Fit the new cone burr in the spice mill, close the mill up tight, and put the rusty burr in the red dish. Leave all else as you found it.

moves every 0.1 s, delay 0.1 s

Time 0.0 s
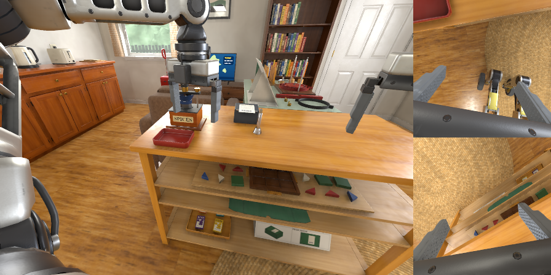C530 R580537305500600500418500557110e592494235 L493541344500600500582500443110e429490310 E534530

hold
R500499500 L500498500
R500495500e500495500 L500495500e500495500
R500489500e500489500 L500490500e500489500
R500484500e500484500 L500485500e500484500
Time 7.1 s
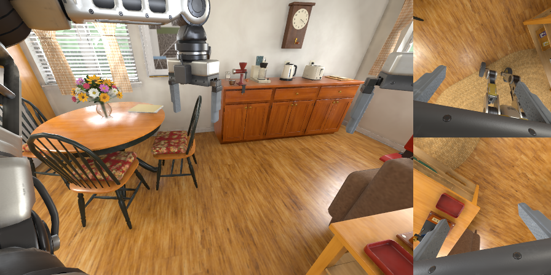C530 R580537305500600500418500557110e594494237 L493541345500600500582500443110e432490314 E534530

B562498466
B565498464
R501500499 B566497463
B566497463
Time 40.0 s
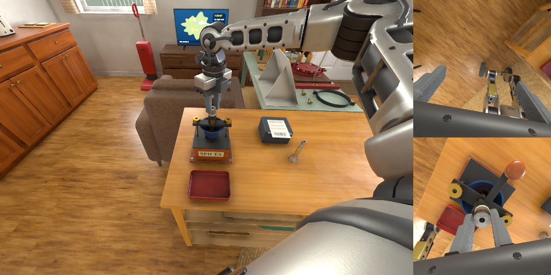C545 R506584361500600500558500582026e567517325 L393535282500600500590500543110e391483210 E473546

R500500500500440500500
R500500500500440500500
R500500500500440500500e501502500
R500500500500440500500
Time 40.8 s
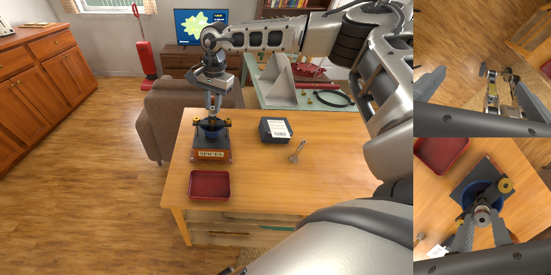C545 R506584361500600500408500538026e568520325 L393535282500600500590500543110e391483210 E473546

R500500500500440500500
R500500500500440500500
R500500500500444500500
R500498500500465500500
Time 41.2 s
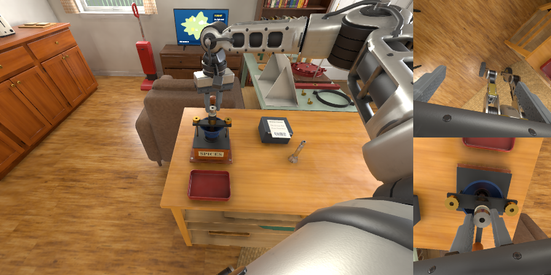C545 R506584361500600500411500454026e568521325 L393535282500600500590500543110e391483210 E473546

R500496500500487500500
hold
hold
hold
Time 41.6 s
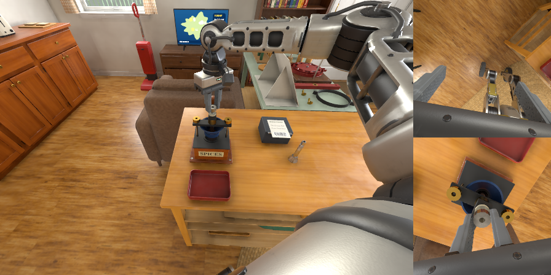C545 R506583361500600500417500444026e569521325 L393535282500600500590500543110e391483210 E473546

R501486499500502500500
R506474497500505500500
R525477489500509500500e525489490
R545488480500512499500
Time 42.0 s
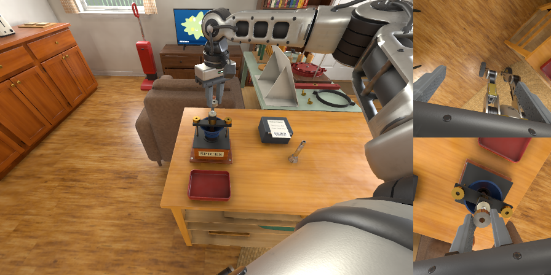C545 R511575359500600500413500450026e574518323 L393535282500600500590500543110e391483210 E473546

R557496475500512500500
R559499474499512500500
R559500473499513500500
R560500473499513499500
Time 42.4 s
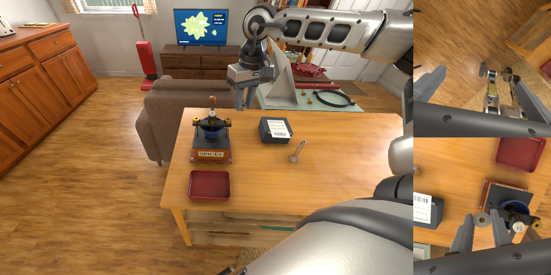C545 R535574348499600500406500467026e597522309 L393535282500600500590500543110e391483210 E473546

R560500473500512499500
R560500473500512500500
R560501474500513500500
R560505474499513499500e527528447
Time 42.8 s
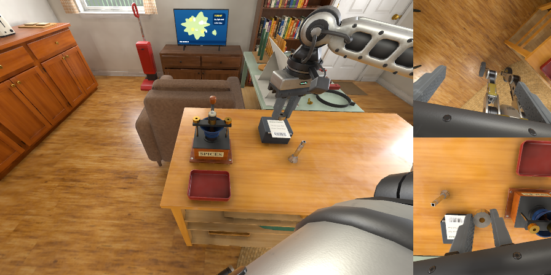C545 R561574336499600501401499485026e614532288 L393535282500600500590500543110e391483210 E473546

R558512474499514499500e521531445
R555521475499515499500e515526445
R548533479499516499500e511516447
R541544482500517499500
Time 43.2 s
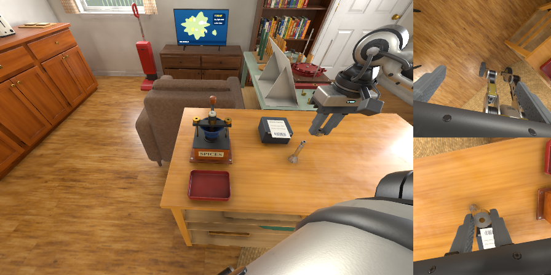C545 R584583325500600500400500508026e621543265 L393535282500600500590500543110e391483210 E473546

R529554488500516500500
R518560492500515500500e501503480
R509563496500514499500e500504494
R504563499501513500500e499504504
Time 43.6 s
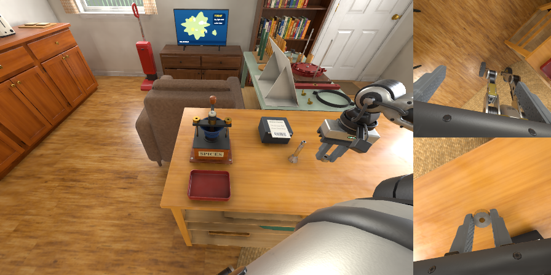C545 R593609321500600499405500530026e621545255 L393535282500600500590500543110e391483210 E473546

R501558501501511500500e500496514
R500551500500510500500e500487525
R500540500500507500500e499485527
R499530500500504500500e498487524
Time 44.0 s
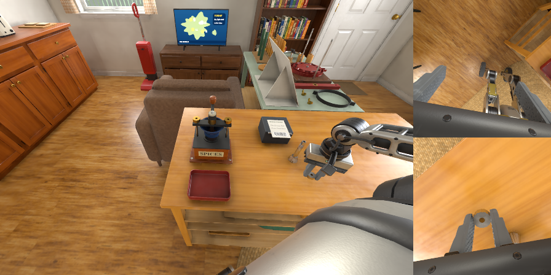C545 R593631321500600500410500544026e621541264 L393535282500600500590500543110e391483210 E473546

R499520500e497491520
R500514501e498494513
R500507501e499498506
Re500498502
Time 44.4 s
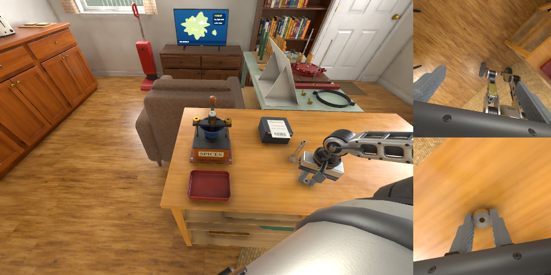C545 R593638321500600500411500545026e620538271 L393535282500600500590500543110e391483210 E473546

hold
hold
R500500500
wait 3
R500500500500500500514
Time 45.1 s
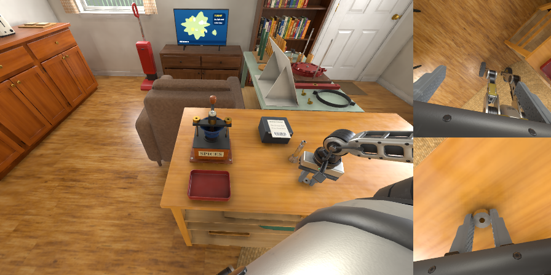C545 R593637321500600500411500545026e620538271 L393535282500600500590500543110e391483210 E473546

hold
hold
hold
R500499500
R500489500e502496494
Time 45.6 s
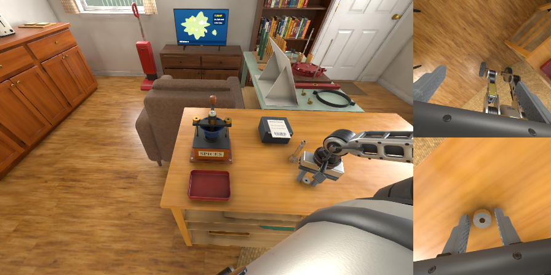C545 R593637321500600500411500545040e620538271 L393535282500600500590500543110e391483210 E473546

R500474499e504492486
R500457499500498500500e505489479
R500444500500496500500e505493472
R499437500500495500500
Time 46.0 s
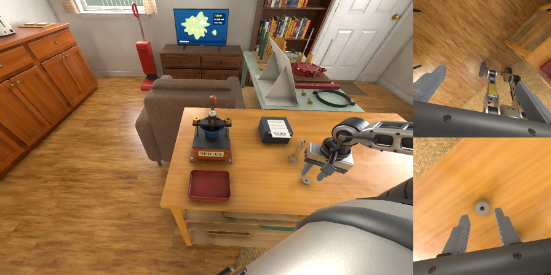C545 R593620321500600500409500543040e622535262 L393535282500600500590500543110e391483210 E473546

R498435501500495500500
R492436503500495500500e501500490
R485437506499494500500e500503505
R474443512499494500500e498502524
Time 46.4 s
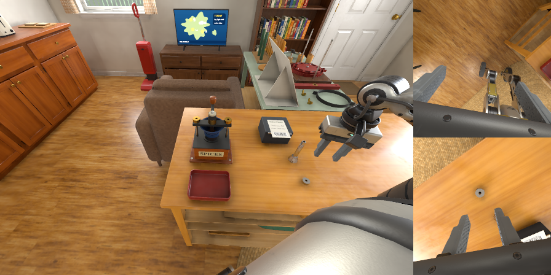C545 R590592322500600501406500535040e622534257 L393535282500600500590500543110e391483210 E473546

R462451518499493500500
R452464522500493500500
R445476525500494500500
R441487527500495500500
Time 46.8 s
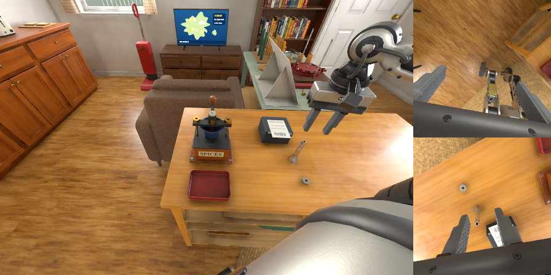C545 R571576331500600500403500526040e618532278 L393535282500600500590500543110e391483210 E473546

R439495527500495500500
R439499527500495501500
R439500527500495501500e460493551
R440500527500495500500e456491547
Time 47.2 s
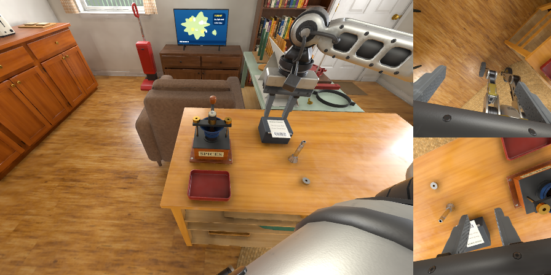C545 R545575343500600499402500519040e604530303 L393535282500600500590500543110e391483210 E473546

R440499527501495500500
R440500527501496500500
R440501527501495501500
R446506524500495501500
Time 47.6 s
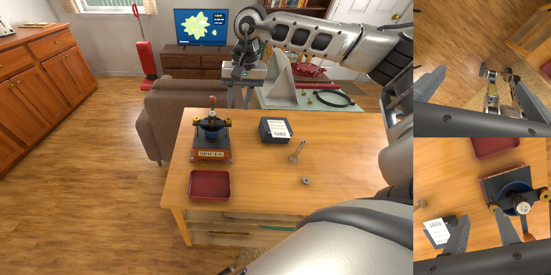C545 R519575355500600500401500512040e581527321 L393535282500600500590500543110e391483210 E473546

R455513520500496500500
R473521513501497500500
R491525506501498501500
R501523502
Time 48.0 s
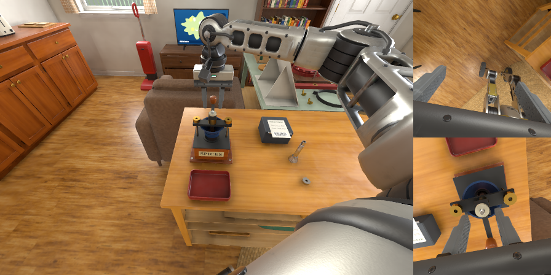C545 R506583361500600500400500507040e569530326 L393535282500600500590500543110e391483210 E473546

R502517501
R501509500
R501503500500500500480
hold
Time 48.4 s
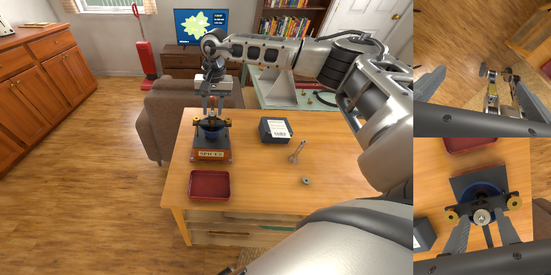C545 R506587361500600500400500507026e569532326 L393535282500600500590500543110e391483210 E473546

hold
hold
R500500500500500500495
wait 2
R500488500
R502475499e502486499
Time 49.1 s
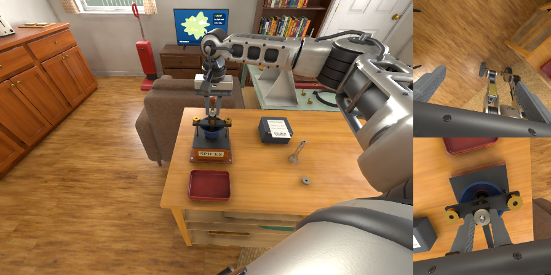C545 R506585361500600500400500507025e569531326 L393535282500600500590500543110e391483210 E473546

R512469493501502500500
R526473484500504500500
R541484476500505500500
R553494470499505500500
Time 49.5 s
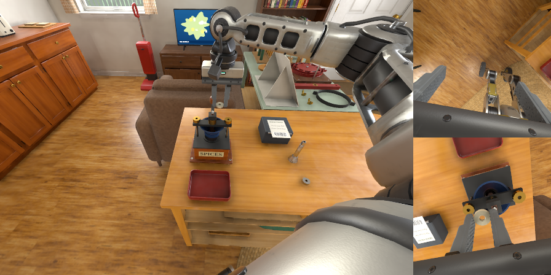C545 R517575355500600501401500512025e581527321 L393535282500600500590500543110e391483210 E473546

R558499466499505500500
R559500465499505499500
R559501466500506499500
R558502466500506500500
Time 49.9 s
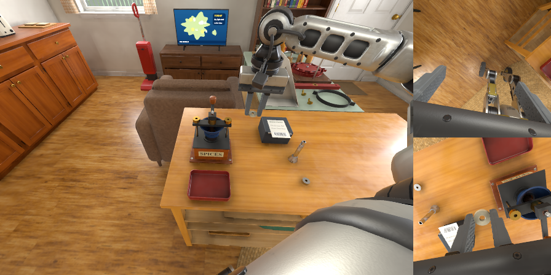C545 R542575340500600501402500520025e604529304 L393535282500600500590500543110e391483210 E473546

R558508466499506500500
R556516468499506499500
R551529471499507499500e526509439
R544541475499507500500e519508444 Le500502500
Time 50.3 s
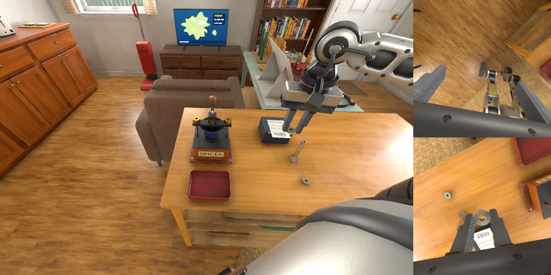C545 R565581326500600500404500529025e619532277 L393535282500600500590500543110e391483210 E473546

R533552482500507500500e510503459
R521560488500507500500e505498479 Le499499500
R511565493500506499500e499498498
R505565498501505500500
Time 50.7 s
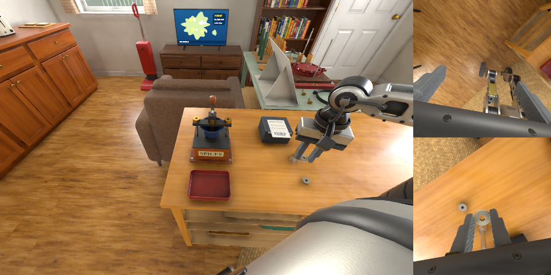C545 R576607319500600500408500539025e621533267 L393535282500600500590500543110e391484210 E473546

R502562500501505500500
R500556500500505500500
R499545500500503500500
R500533501501502500500
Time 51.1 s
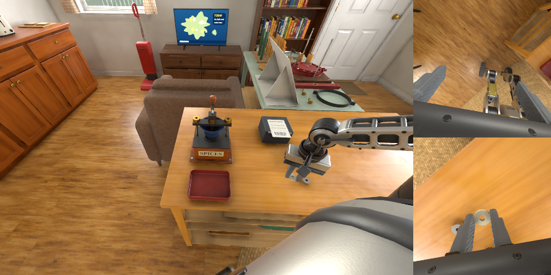C545 R576631319500600500410501544025e618533279 L393535282500600500590500543110e391483210 E473546

R500522500
R500514499
R500507500
hold
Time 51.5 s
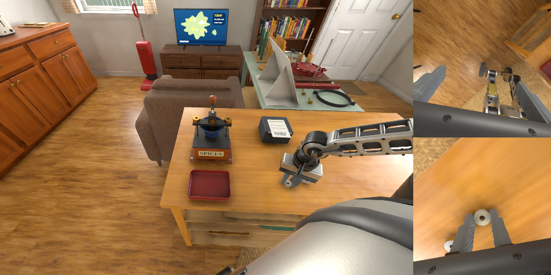C545 R576638319500600501411500545025e616534284 L393535282500600500590500543110e391483210 E473546

hold
R500500500500500500515
hold
hold
hold
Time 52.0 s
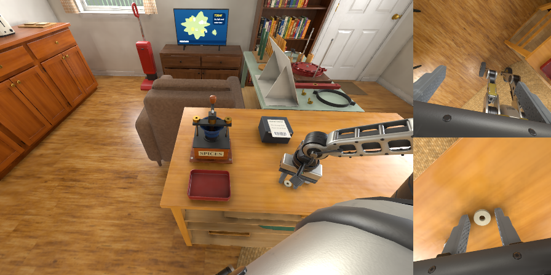C545 R576638319500600501411500545040e616534284 L393535282500600500590500543110e391483210 E473546

R500492501
R500478501500499500500
R499461500500497500500
R500445499499496500500
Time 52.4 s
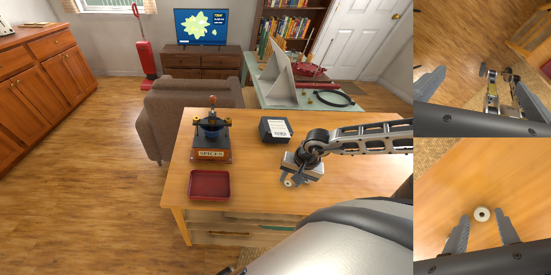C545 R576631319500600501410500544040e618532278 L393535282500600500590500543110e391483210 E473546

R499436500499495500500
R498434501500495500500
R494434504500494500500e503502485
R487435508499494500500e501506502
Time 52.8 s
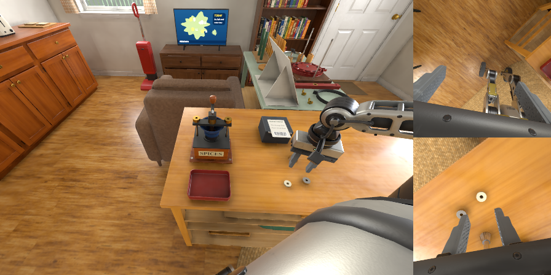C545 R575604320500600501407500538040e621531267 L393535282500600500590500543110e391483210 E473546

R476441514499493500503
R465450520500493500500
R455461526500493500500
R447473531500493500500
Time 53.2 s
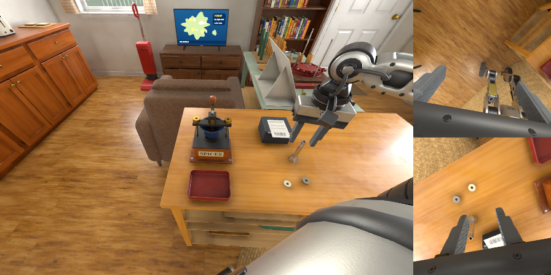C545 R564581327500600501404500528043e617532283 L393535282500600500590500543110e391484210 E473546

R443484533500494500500
R441493534500494500500
R441498534500494500500e451494552
R441500534500495500500e449494545
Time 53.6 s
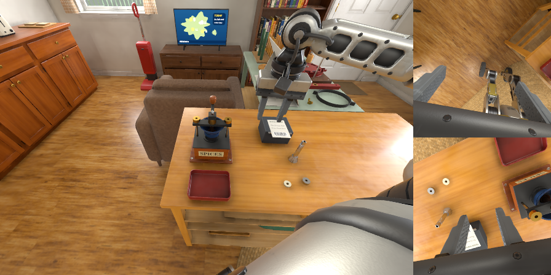C545 R539574341500600500402500518043e599530309 L393535282500600500590500543110e391484210 E473546

R441500535501495500500e445495539
R441501535501495501500e442495533
R449508530501495501500e449500524
R462522523501495500500
